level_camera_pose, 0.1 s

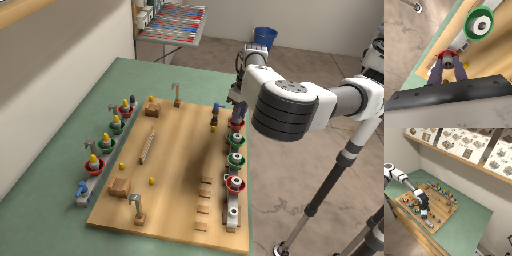R 205 554 735, 0 100 0, -73 0 -69, 26. Base. Camera 652, 6 64 77, 100 -9 0
R551638434500600500427500431026 B500500500

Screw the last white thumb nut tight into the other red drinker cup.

R551639433500600500420500440041
